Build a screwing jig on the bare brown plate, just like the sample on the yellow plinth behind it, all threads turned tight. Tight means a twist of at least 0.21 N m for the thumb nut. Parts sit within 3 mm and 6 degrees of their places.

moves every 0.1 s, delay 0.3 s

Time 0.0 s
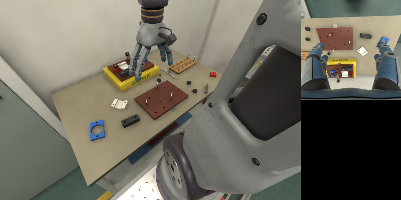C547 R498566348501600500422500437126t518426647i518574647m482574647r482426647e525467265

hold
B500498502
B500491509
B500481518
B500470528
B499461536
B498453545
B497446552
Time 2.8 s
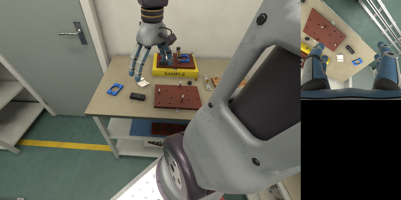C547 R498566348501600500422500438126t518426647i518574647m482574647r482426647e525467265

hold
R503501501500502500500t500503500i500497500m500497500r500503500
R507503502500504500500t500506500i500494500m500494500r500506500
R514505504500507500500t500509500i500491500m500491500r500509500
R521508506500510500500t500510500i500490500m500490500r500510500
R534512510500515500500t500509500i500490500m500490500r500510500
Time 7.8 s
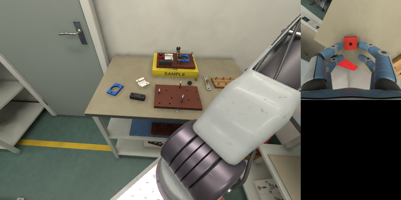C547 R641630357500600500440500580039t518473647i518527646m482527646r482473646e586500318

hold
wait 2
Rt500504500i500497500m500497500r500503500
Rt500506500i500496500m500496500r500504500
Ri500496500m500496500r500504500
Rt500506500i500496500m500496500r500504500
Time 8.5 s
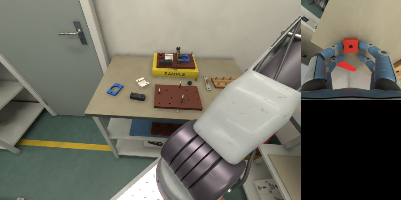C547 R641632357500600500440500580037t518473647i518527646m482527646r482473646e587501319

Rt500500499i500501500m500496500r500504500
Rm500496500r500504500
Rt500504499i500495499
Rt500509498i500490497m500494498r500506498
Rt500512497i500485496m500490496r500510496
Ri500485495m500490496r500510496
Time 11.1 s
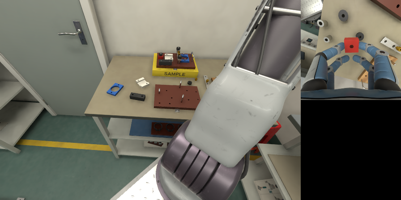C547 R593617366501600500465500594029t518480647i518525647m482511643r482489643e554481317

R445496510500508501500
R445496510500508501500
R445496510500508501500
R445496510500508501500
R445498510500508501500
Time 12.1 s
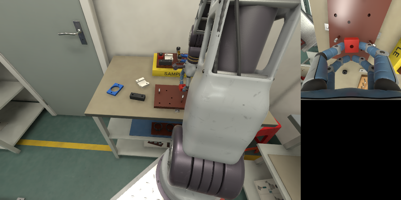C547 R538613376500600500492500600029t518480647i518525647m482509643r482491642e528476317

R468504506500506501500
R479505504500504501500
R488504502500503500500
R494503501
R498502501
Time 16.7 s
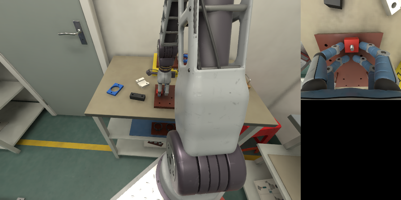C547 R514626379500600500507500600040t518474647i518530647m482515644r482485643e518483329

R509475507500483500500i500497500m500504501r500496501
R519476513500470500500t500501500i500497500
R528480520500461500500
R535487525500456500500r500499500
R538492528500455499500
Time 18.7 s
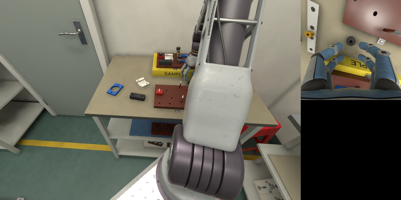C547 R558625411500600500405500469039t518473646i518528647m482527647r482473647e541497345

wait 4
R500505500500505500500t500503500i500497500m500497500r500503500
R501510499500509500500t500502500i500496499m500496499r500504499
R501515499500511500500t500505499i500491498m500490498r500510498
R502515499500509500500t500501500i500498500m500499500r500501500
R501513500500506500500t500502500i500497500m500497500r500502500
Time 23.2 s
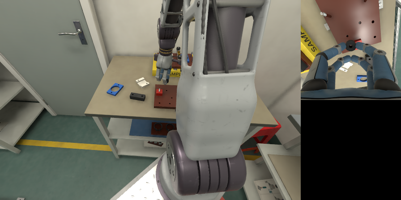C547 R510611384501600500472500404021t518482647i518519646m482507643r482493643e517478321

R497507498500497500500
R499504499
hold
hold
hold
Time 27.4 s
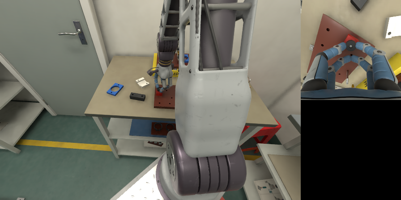C547 R514622382500600500473500596020t518482646i518519647m482506642r482493642e518481327

R496500491500564501500
R494501493500563501500
R493500494499563501500
R492500496499564500500
R491500498499564500500
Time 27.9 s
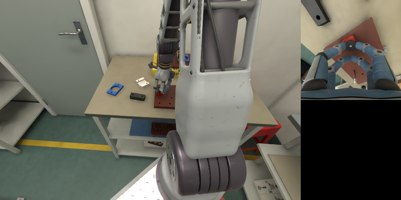C547 R512622377500600500573500568020t518482647i518518647m482506642r482493642e517480325

R490500500500564500500
R490500502500564501500
R491500504500564500500
R492500506500564500500
R494500507500561500500
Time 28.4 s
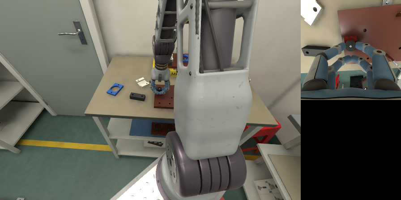C547 R508622377500600500594500466020t518482647i518518647m482506642r482493642e515480324

R497500505500542501500
hold
R500500500500504500500
hold
R500500500
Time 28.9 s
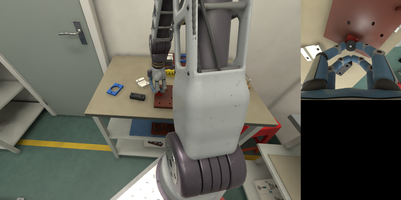C547 R505622379500600500540500408020t518482647i518518647m482506642r482493642e514481326

hold
Rt500507497i500490496m500498499r500502499
R500500500500499500500t500501500i500499500m500499500r500501500
R500500500500498500500t500499500i500501500m500501500r500499500
R500500499500496500500
R501500498500486500500t500499500m500501500r500499500
R503501496500466500500t500499500i500501500m500502500r500498500
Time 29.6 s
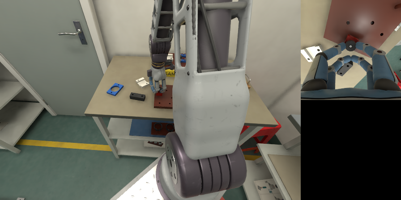C547 R505622379500600500541500409023t518481647i518520647m482507643r482493643e514481326

R505501494500448500500t500496499i500504499m500504500r500496500
R507500494501439500500t500496499
R509500496501436500500i500503500m500503501r500497501
R510500498500435499500t500501500i500501500m500508502r500493502
R510500500500435499500i500499500m500509503r500491503
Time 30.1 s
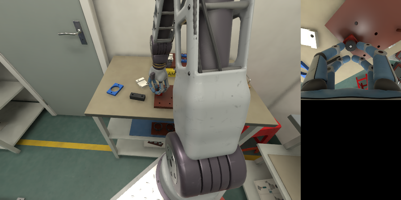C547 R507622377500600500587500450030t518477646i518523647m482510643r482489642e515480325

R510499502500436500500m500508503r500492503
R509500504500436500500m500506502r500494502
R508500506500435499500
R506500507500435499500
R505500508500436500500
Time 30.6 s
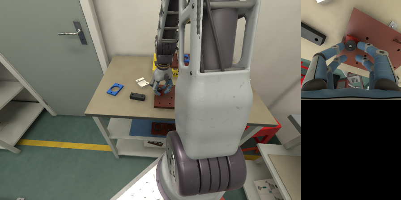C547 R512622377500600500583500555030t518477646i518523647m482520646r482480646e517480325

R502500509500436500500
R500500510500436500500
R498500510500435500500
R496500509501435500500
R494500508501435500500
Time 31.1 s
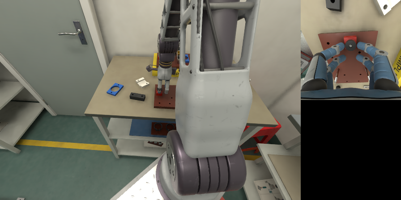C547 R514622381500600500487500599029t518477646i518523647m482522646r482478646e518481327

R493500506500436499500
R492500505500436499500
R491500503500436500500
R490500500500435500500
R490500498501435500500
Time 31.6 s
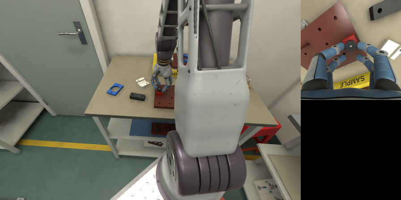C547 R511622385500600500405500532029t518477646i518523647m482522646r482478646e516482329

R491500496501436500500
R492500494500436499500
R493500493500436499500
R495500492500435500500
R498500493500447500500
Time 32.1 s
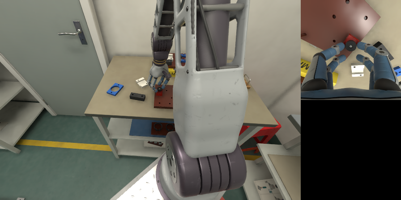C547 R506622384500600500429500430029t518477646i518523647m482522646r482478646e514482328

R499500495500470500500
hold
hold
hold
Rt500502500i500497500m500498500r500502500
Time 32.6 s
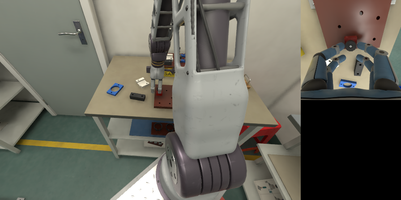C547 R505622381500600500492500400029t518477646i518523647m482522646r482478646e513482327

R500500501500502500500t500504500i500495500m500496500r500504500
R500500501500504500500i500495500
R500500501500509500500t500499500i500500499m500496500r500504500
R501500504500526500500t500501500i500498499m500499500r500500501
R503500507500545500500t500505498i500492497m500494498r500505498
R505501508500558500500t500510497i500485496m500489496r500511496
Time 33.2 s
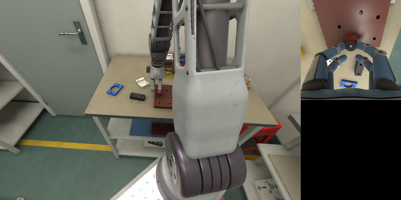C547 R505622381500600500486500401025t518479647i518521647m482518646r482482646e514482327

R506500507500562500500t500511496i500482494m500486494r500515494
R507500506500564501500
R509500505500565501500t500511497i500482494m500494498
R510500503500565500500i500483494
R510500500500564500500
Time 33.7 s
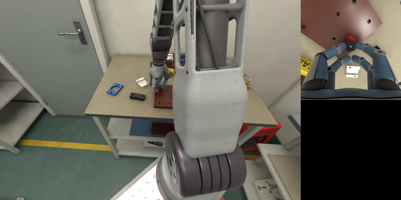C547 R507622384500600500412500452021t518482646i518518646m482507642r482494642e515483329

R510500498500564500500
R509500496500565501500
R508500494500565500500
R506500493500565500500
R505501492500564500500
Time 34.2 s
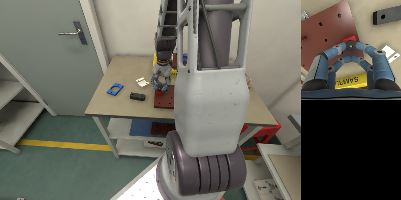C547 R512622384500600500418500558020t518482646i518519646m482506642r482494642e517482329

R503501491500564501500
R501500490500565501500
R498500490500565500500
R496501491500565500500
R494501492500564500500
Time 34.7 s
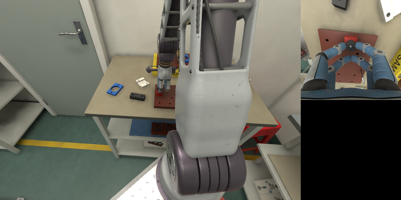C547 R514622380500600500516500599020t518482647i518518646m482506642r482494642e518481326

R493500493500565501500
R492500495499565501500
R491500497499565501500
R490501500499564500500
R490501502500564500500
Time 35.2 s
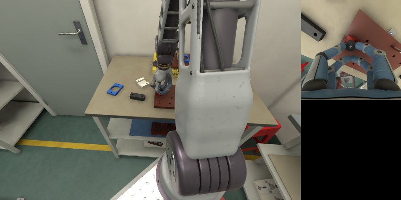C547 R511622376500600500596500529020t518481647i518518646m482506642r482494642e516480324

R491501504500565500500
R492500505500565500500
R494500507499561500500
R496501505500540500500
R498501502500517500500
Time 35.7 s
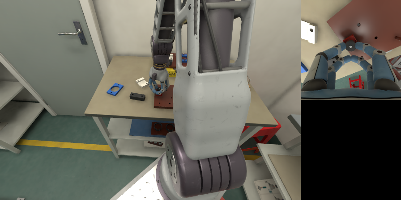C547 R506622378500600500569500427020t518481647i518518646m482506642r482494642e514480325

hold
R500500500
hold
Rt500506498i500491497m500498499r500502499
Rt500501500i500499500m500499500r500501500
R500501500500498500500t500499500i500501500m500501500r500499500
R500501499500496500500
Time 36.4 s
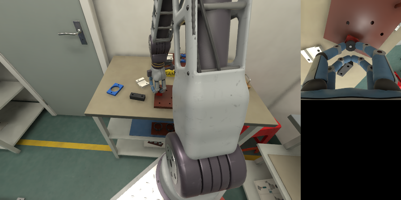C547 R505622379500600500539500408021t518481647i518518646m482506642r482493642e514481326

R501501497500483500500t500499500i500500499m500501500r500499500
R503500495500463500500t500499500i500501500m500502500r500499500
R506500494500447500500t500496500i500504500m500504500r500496500
R508500495500439500500i500504500
R509500496500436500500
R509500498500435500500t500500499i500499500m500507502r500493502
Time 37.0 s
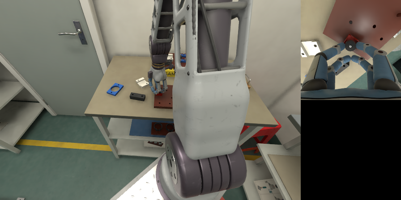C547 R506622378500600500568500426026t518479647i518521647m482508643r482492643e514480325

R510500500500435500500t500502500i500499500m500509503r500492503
R510500502500435499500m500509503r500492503
R509500504501436499500m500506502r500494502
R507500506501436500500
R506500508500435500500m500502501r500497501
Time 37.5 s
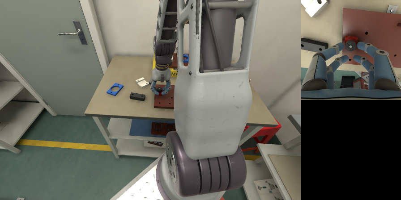C547 R511622376500600500596500527030t518477647i518523646m482517645r482483645e517480325

R505500509500435499500
R503500510500435499500
R500500510500435500500
R497500509500435500500
R496500508500436500500
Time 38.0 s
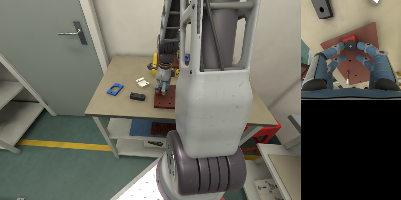C547 R514622380500600500518500598029t518478647i518523646m482522646r482478646e518481327

R494500508500436499500
R493500507500435499500
R491500505501435500500
R490500502500435500500
R490500500500436500500
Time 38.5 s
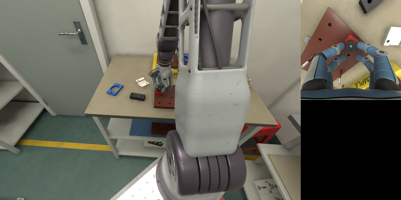C547 R512622384500600500420500560029t518478647i518523646m482522647r482478647e517483329

R490500498500436500500
R492500496501436500500
R492500494501435500500
R494500492500435499500
R495500492500435499500
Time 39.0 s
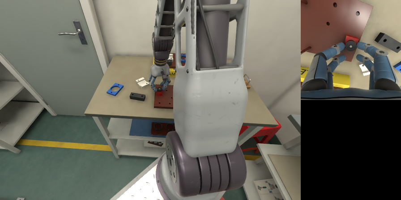C547 R507622385500600500411500455029t518478647i518523646m482522647r482478647e515483329

R497500493500449500500
R499500496500473500500
R500500498500492500500
hold
R500500500500500500500
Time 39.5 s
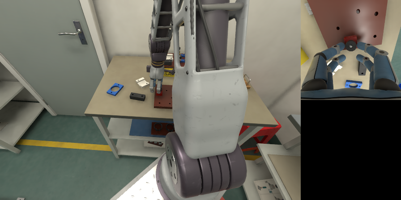C547 R505622381500600500490500400029t518478647i518523646m482522647r482478647e513482327

Rt500503500i500499500m500498500r500502500
R500500501500501500500t500506500i500495500m500495500r500505500
R500500500500502500500t500506500
R500500500500504500500t500501499i500499500m500495500r500505500
R500500501500509500500t500504498i500496499m500497499r500503499
R501500504500526500500t500509497i500490497m500492497r500508497
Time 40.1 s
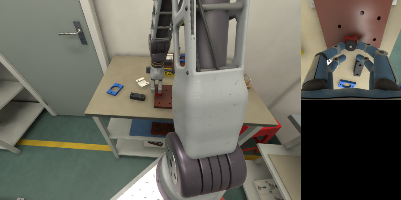C547 R505622381500600500492500400025t518481647i518521647m482519647r482480647e513482327

R503500507500545501500t500514495i500484494m500487494r500513494
R505500508500558501500t501514495i500483494m500487495r500513495
R506500507500562500500t501514495i500483494
R508500505499564500500
R509500504500565500500
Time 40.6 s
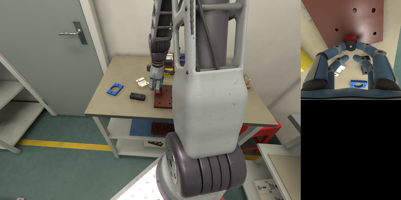C547 R506622383500600500450500413021t518482647i518520646m482508643r482492643e514482328

R510500502500565501500
R509500499500565500500
R509500497500565501500
R508500496500564500500
R508500494500565501500
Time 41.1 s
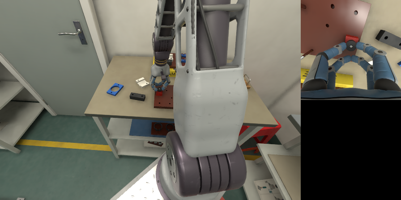C547 R510622385500600500400500505021t518483647i518520646m482506642r482494642e516483329

R506500493500565501500
R504500492500565501500
R502500491499564500500
R500500491499565500500
R497500491500565500500
